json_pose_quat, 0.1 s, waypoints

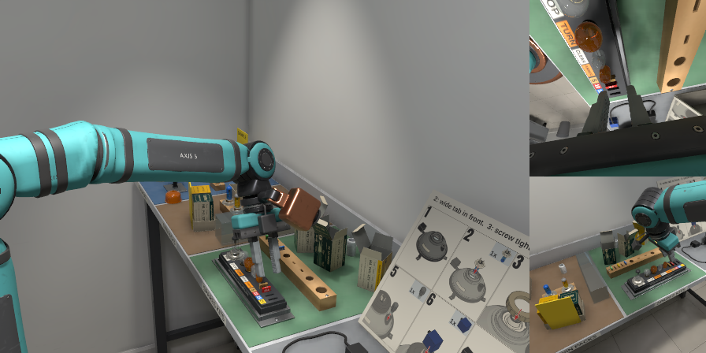R 531 185 76, 8 -42 -90, 98 20 0, 26. Camera 287 -698 636, 24 90 -36, 97 -25 2
{"arm": {"position": [0.531, 0.185, 0.076], "rotation": [0.167, 0.619, 0.755, -0.140], "gripper": 0.026}}

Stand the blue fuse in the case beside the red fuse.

{"arm": {"position": [0.578, 0.287, 0.086], "rotation": [0.166, 0.618, 0.756, -0.138]}}
